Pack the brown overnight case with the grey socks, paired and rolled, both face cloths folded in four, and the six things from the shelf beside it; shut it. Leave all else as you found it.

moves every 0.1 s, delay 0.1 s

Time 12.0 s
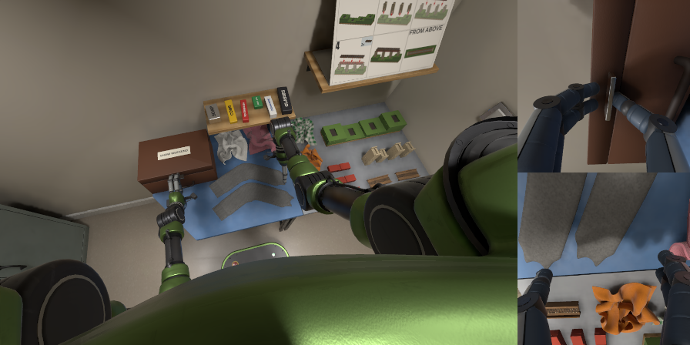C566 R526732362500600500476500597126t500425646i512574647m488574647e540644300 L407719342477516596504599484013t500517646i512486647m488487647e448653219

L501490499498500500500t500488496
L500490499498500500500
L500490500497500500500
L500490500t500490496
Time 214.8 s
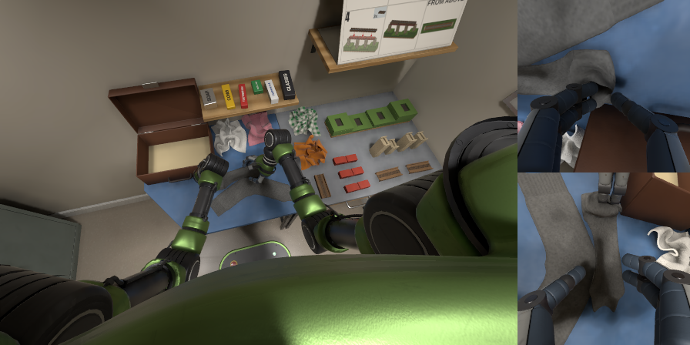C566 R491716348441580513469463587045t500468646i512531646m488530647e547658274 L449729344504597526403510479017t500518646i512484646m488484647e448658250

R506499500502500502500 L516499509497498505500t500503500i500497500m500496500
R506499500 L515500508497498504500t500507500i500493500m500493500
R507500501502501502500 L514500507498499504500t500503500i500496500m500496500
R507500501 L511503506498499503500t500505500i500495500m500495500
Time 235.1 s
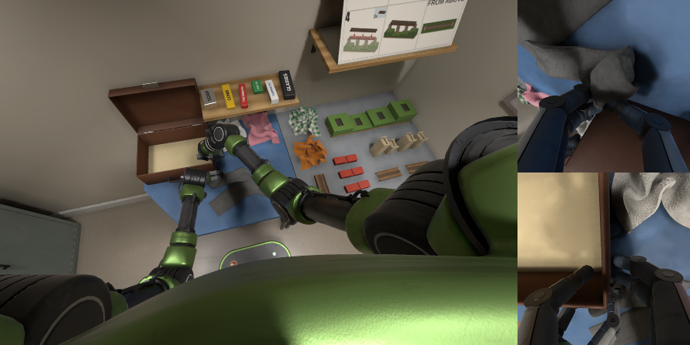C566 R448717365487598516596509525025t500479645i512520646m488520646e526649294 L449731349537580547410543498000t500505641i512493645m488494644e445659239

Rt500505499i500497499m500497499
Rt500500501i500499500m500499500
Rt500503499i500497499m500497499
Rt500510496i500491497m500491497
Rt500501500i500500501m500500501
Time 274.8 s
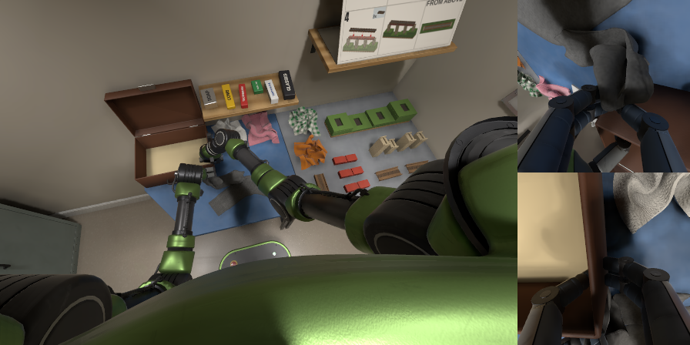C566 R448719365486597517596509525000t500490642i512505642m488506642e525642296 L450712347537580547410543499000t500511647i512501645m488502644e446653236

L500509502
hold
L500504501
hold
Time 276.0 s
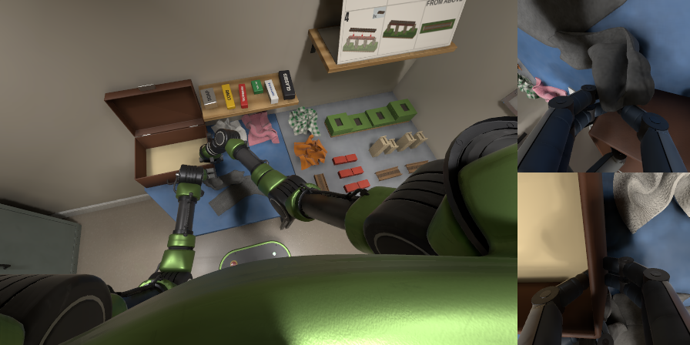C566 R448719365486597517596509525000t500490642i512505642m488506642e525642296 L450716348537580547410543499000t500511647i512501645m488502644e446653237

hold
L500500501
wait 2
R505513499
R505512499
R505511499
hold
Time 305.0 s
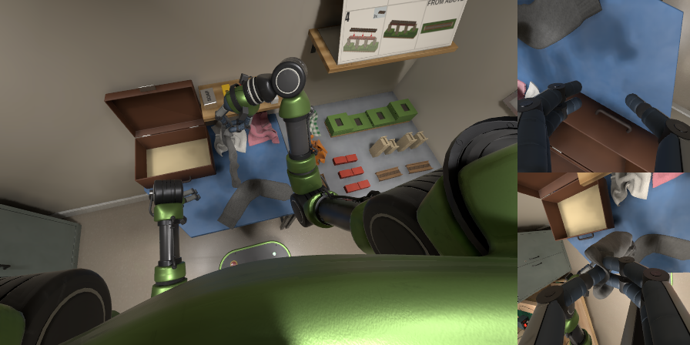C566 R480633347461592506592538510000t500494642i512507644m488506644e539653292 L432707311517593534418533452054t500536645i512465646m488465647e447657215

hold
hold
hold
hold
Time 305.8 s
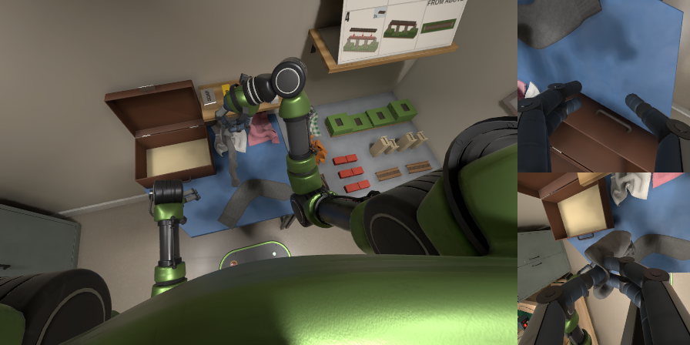C566 R480633347461592506592538510000t500494642i512507644m488506644e539653292 L432707311517593534418533452054t500536645i512465646m488465647e447657215

hold
hold
hold
hold
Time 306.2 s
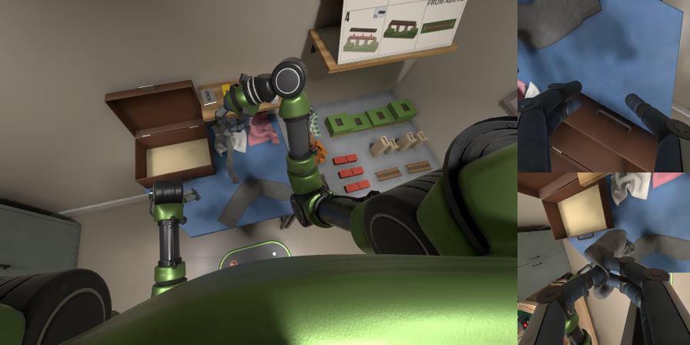C566 R480633347461592506592538510000t500494642i512507644m488506644e539653292 L432707311517593534418533452054t500536645i512465646m488465647e447657215

hold
hold
hold
hold
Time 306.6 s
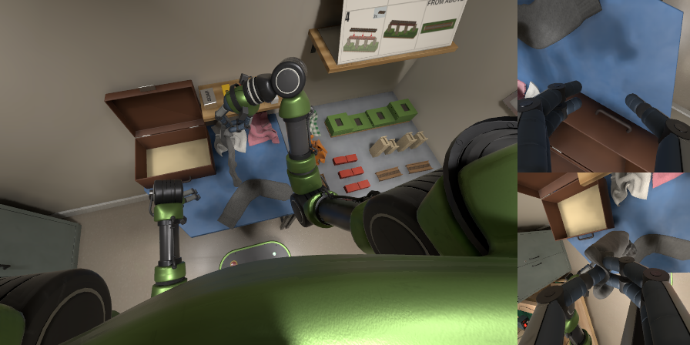C566 R480633347461592506592538510000t500494642i512507644m488506644e539653292 L432707311517593534418533452054t500536645i512465646m488465647e447657215

hold
hold
hold
hold
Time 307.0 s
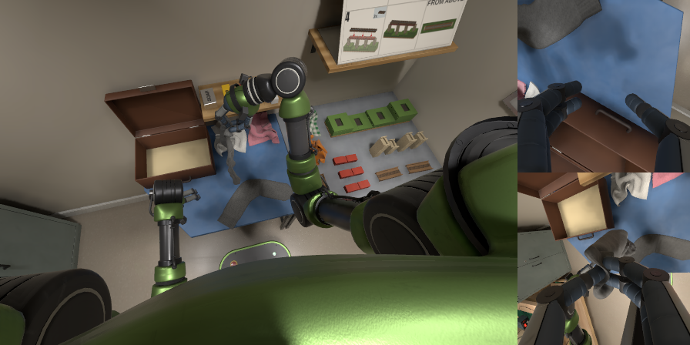C566 R480633347461592506592538510000t500494642i512507644m488506644e539653292 L432707311517593534418533452054t500536645i512465646m488465647e447657215

hold
hold
hold
L509500496500498500500
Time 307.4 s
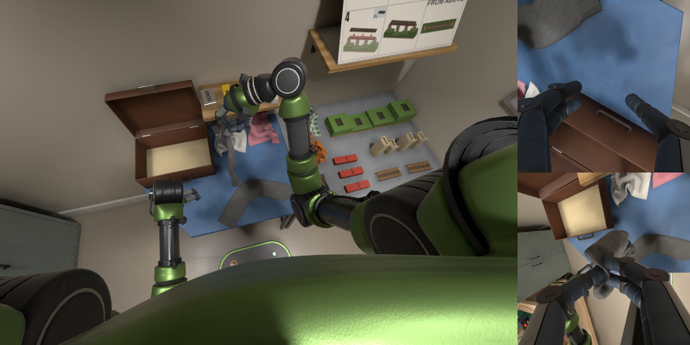C566 R480633347461592506592538510000t500494642i512507644m488506644e539653292 L432707311517593534418533452054t500536645i512465646m488465647e447657215

L519502494499496501500
L531506490498493501500t500496500i500503500m500503500
L540509488497491500500t500497500
L545514487497489499500t500494499i500505499m500505499
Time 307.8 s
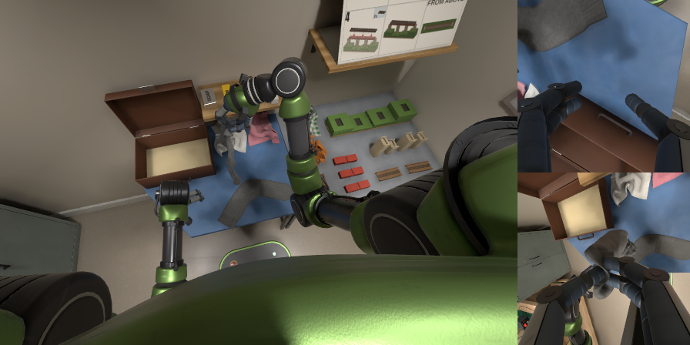C566 R480633347461592506592538510000t500494642i512507644m488506644e539653292 L437707310515593533420531449053t500536645i512465646m488465647e446657214

L546518487497488499500t500487497i500511498m500511498
L544523488496488500500t500498500i500502500m500502500
L540525489496488500500t500493499i500506499m500506499
R501499499500500501500 L536528491496488499500t500503502i500499501m500499501
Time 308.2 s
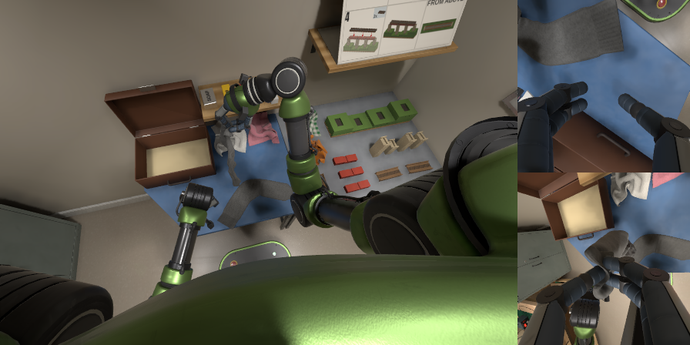C566 R480633347461592506592538510000t500494642i512507644m488506644e539653292 L452713306511594532428529437036t500526644i512473645m488473645e440657214

L532529492496488499500
L528531495494487499500m500498501
L523532496492488500500
L516530498492490500500t500501500
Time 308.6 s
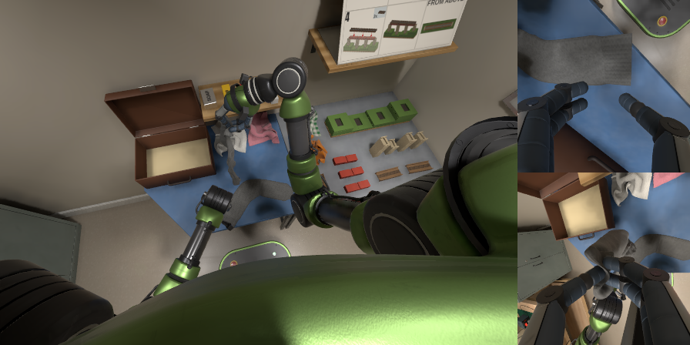C566 R480633347460592506592539510000t500494642i512507644m488506644e540653292 L463723303506596528438526426039t500528645i512472646m488473646e439658220

L511525499493492500500
L506516499
hold
hold
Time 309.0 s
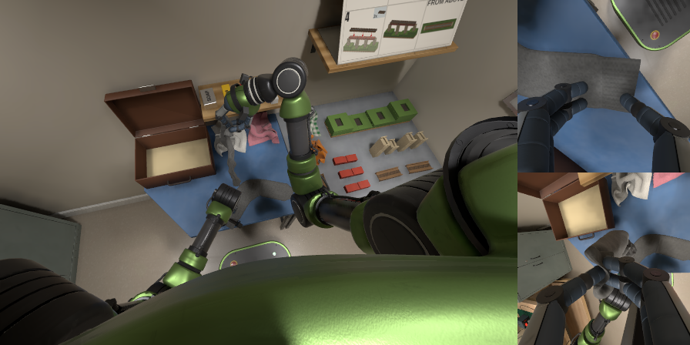C566 R480633347460592506592539510000t500494642i512507644m488506644e540653292 L468733303503598521446519418040t500529645i512472646m488472646e442659227

hold
hold
hold
hold
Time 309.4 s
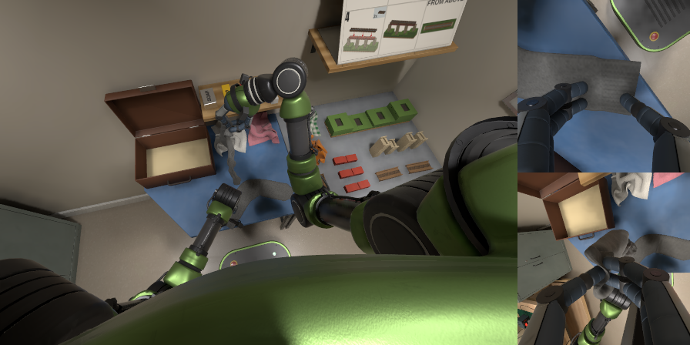C566 R480633347460592506592539510000t500494642i512507644m488506644e540653292 L468733302504598520447519418040t500529645i512472646m488472646e442659228

hold
L500499498
L500498497
hold
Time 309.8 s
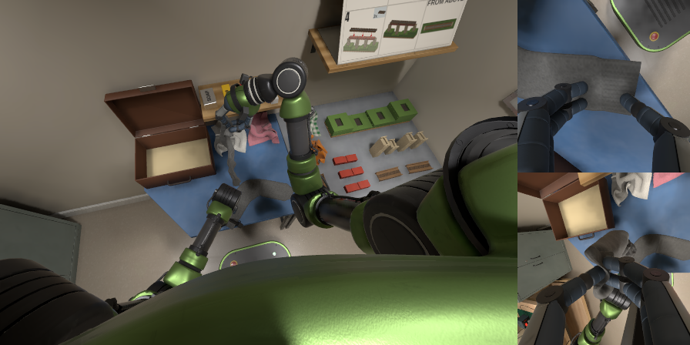C566 R480633347460592506592539510000t500494642i512507644m488506644e540653292 L468733302504598520447519418040t500529645i512472646m488472646e442659228

hold
hold
hold
L500501500
hold
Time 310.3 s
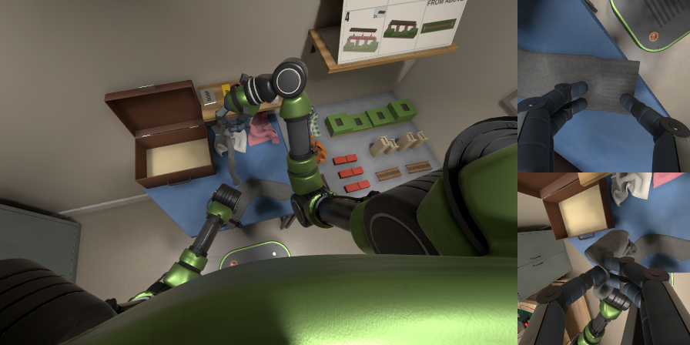C566 R480633347460592506592539510000t500494642i512507644m488506644e540653292 L468733302504598520446519418040t500529645i512472646m488472646e442659227

L500502500
L501502500
L501503500
hold
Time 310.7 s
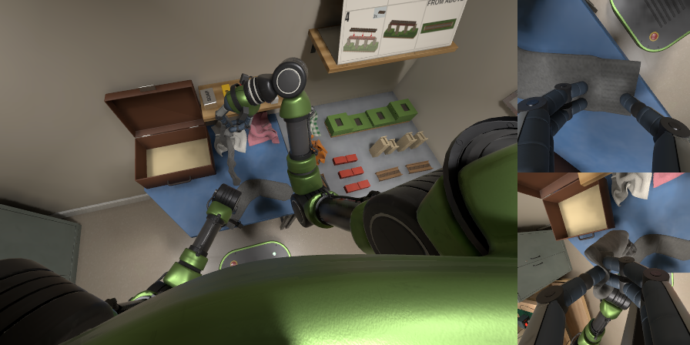C566 R480633347460592506592539510000t500494642i512507644m488506644e540653292 L468733302504598520447519418040t500529645i512472646m488472646e442659228

L500503499
R500500499 L500502499t500498500i500502500m500502500
Lt500497500m500503500
Lt500500501i500501500m500501500
Lt500496499i500504499m500504499
Lt500500501i500501500m500501500
Lt500496499i500503499m500504499
Lt500501501i500500501m500500501
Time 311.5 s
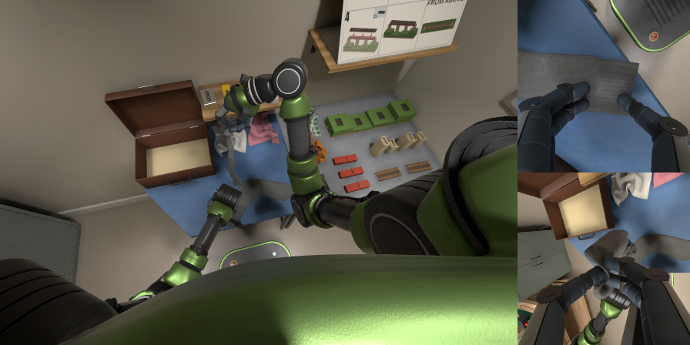C566 R480633347460592506592539510000t500494642i512507644m488506644e540653292 L468734302503598520446519418031t500524644i512476646m488476646e442659228

L500502500t500496499i500503499m500504499
Lt500501501i500500501m500500501
Lt500499500i500501500m500502500
Lt500491497i500508498m500508498
Lt500501501i500501500m500501500
Lt500493499i500506499m500506499
Lt500505503i500498502m500497502
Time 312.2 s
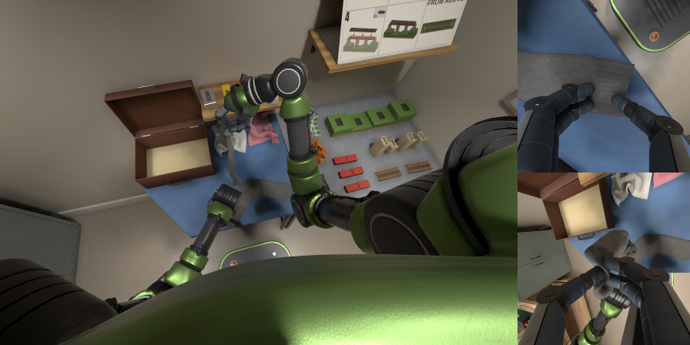C566 R480633347460592506592539510000t500494642i512507644m488506644e540653292 L468734302504598520446519418021t500519643i512480645m488481645e442659228

Lt500502502i500500501m500500501
L501501499t500501501i500500501m500501500
Lt500501501m500502500
L500502499t500499500i500502499m500503499
Lt500492498i500507498m500507498
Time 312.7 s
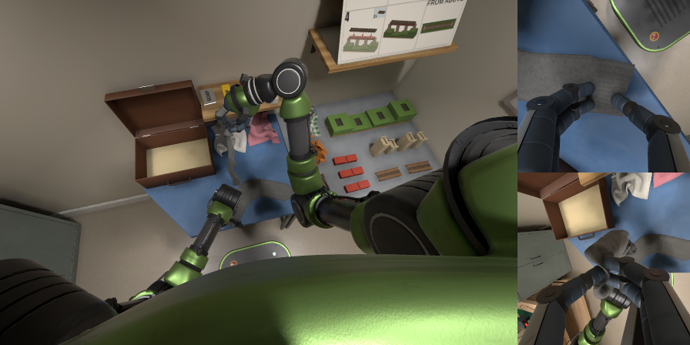C566 R480633347460592506592539510000t500494642i512507644m488506644e540653292 L468734302503598520447519418019t500518644i512481646m488482646e442659228

Lt500501501i500501500m500501500
Lt500496499i500505499m500504499
Lt500502502i500501501m500499501
Lt500496499i500504499m500504499
Lt500489496i500509497m500510497
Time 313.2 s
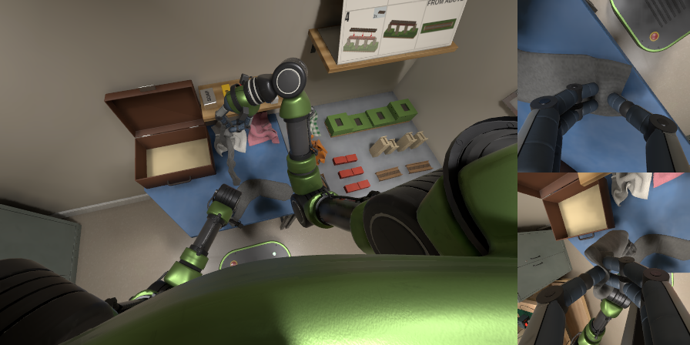C566 R480633347460592506592539510000t500494642i512507644m488506644e540653292 L468735302504598520446519418011t500513644i512485646m488486646e442659228

Lt500485493i500512495m500513495
L501501499t500490496i500508497m500508497
Lt500498500i500503500m500502500
L500501500t500501502i500500501m500500501
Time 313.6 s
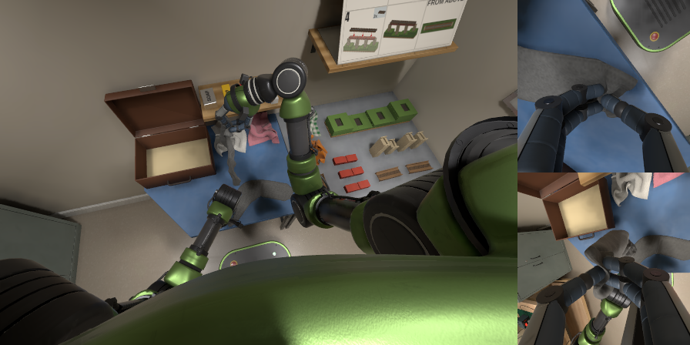C566 R480633347460592506592539510000t500494642i512507644m488506644e540653292 L468735302504598520447519418000t500505641i512492643m488493643e442659228

L500501500t500503502i500498501m500499501
L500502500t500503502i500498501m500499501
Lt500504502i500498501m500498501
L500502499i500498501
Lt500505502i500498501m500498501
Lm500498501
Li500498501
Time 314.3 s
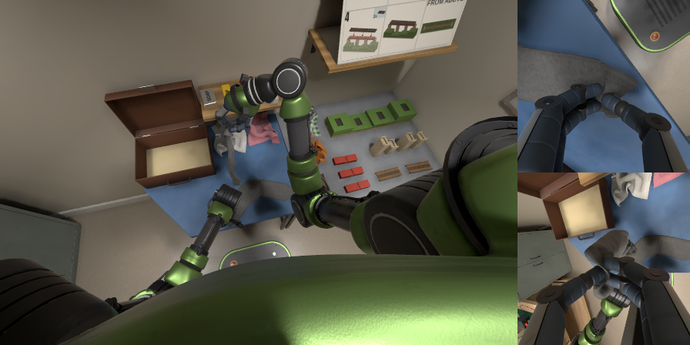C566 R480633347460592506592539510000t500494642i512507644m488506644e540653292 L468735303504598520447519418000t500507642i512490645m488490645e442659228

Lt500505503
Li500499501m500500501
Lt500502501i500501500m500502499
L500502499t500495498i500506498m500508497
L500501499t500490495i500510496m500511495
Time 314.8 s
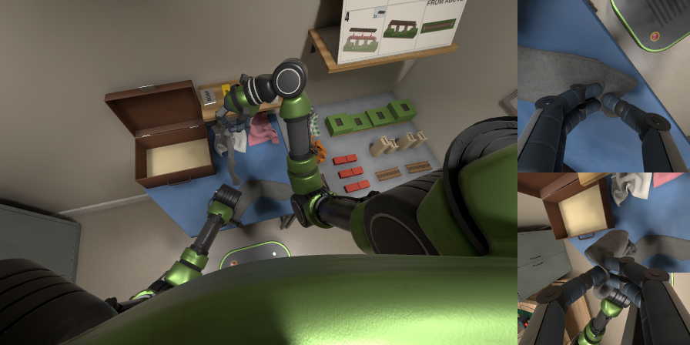C566 R480633347460592506592539510000t500494642i512507644m488506644e540653292 L468735303504598520447519418000t500507643i512489646m488490646e442659228

L500501499i500510496m500510496
L500501499t500484491i500515494m500515493
Lt500482489i500517492m500517491
L500502499
Lt500482489
Lm500516492
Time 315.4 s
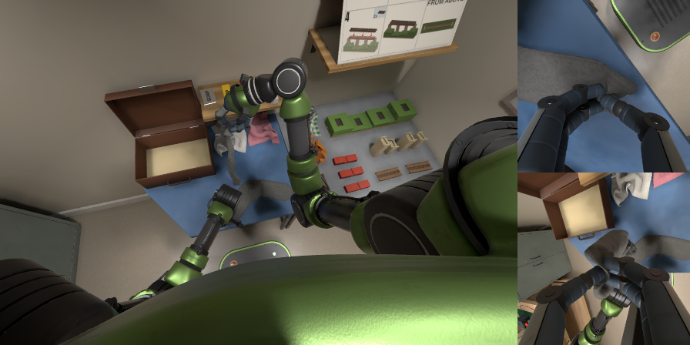C566 R480633347460592506592539510000t500494642i512507644m488506644e540653292 L468735303504598520447519418000t500504641i512492644m488495644e442659228

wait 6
L497498500500502501500
L493495502500504501500
L489492506501507501500
L486491509501510502500
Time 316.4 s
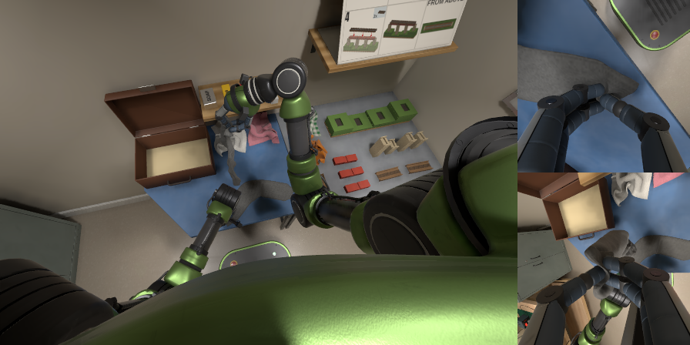C566 R480633347460592506592539510000t500494642i512507644m488506644e540653292 L467735303504598520444519419000t500504641i512492644m488495644e442659228

L484493513500512502500
L483496516498514503500
L483499520496515504500
L484500521496515504500
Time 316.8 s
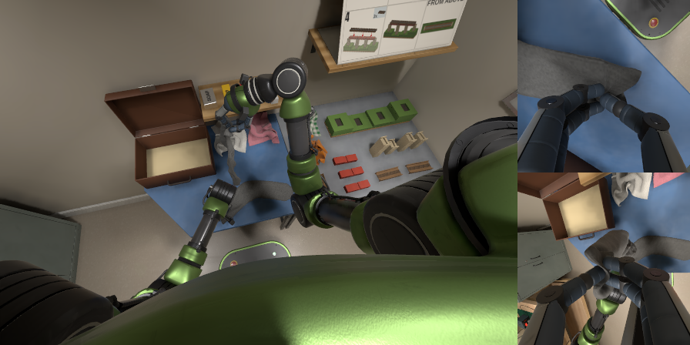C566 R480633347460592506592539510000t500494642i512507644m488506644e540653292 L461733308505598519433517428000t500504641i512492644m488495644e443659229

L486502521496513504500
L488503520496512504500
L491504517497510503500
L494504513498508502500
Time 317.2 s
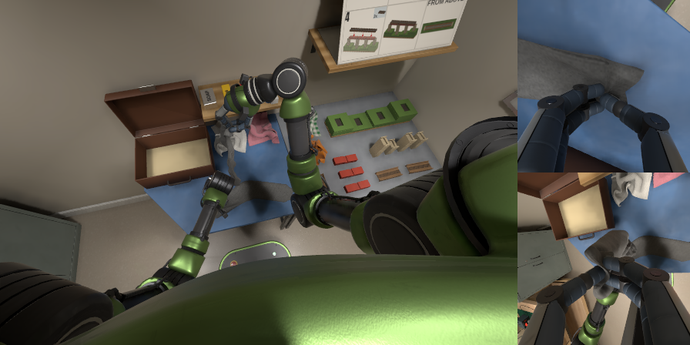C566 R480633347460592506592539510000t500494642i512507644m488506644e540653292 L456734315503599513421510439000t500504641i512492644m488495644e445659236

L496503507
L498501503500502501500
hold
hold
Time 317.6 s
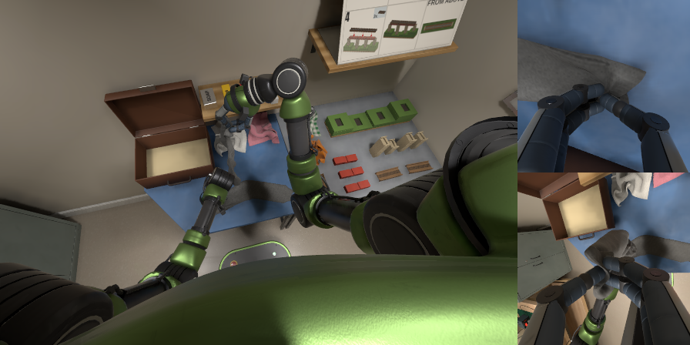C566 R480633347460592506592539510000t500494642i512507644m488506644e540653292 L455735318502599512418508443000t500504641i512492645m488495644e446659240

hold
Lt500487493i500513494m500512494
L501500499t500492497i500509497m500508497
Lt500493497i500508497m500506497
Lt500499500i500503499m500501499
Lt500507503i500497501m500495501
Lt500510504i500495502m500493502
Lt500511504i500494502m500493502
